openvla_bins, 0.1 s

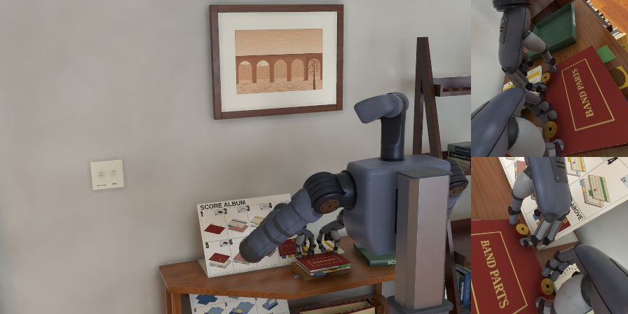R 386 383 2118, 3 98 19, -83 -8 55, 31, tips 15 23 125, 24 70 125, 7 70 125, -10 41 64, -21 40 58. L 282 395 2083, 2 98 20, -83 13 -54, 31, tips 15 -24 124, 24 -70 125, 6 -70 125, -10 -41 64, -21 -39 59. Base. Camera 886, -3 -98 -20

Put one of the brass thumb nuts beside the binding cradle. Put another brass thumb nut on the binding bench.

128 128 128 130 169 136 82 128 128 128 128 128 128 128 128 128 128 128 128 128 128 128 128 128 128 129 169 137 81 128 128 128 128 128 128 128 128 128 128 128 128 128 128 128 128 128 128
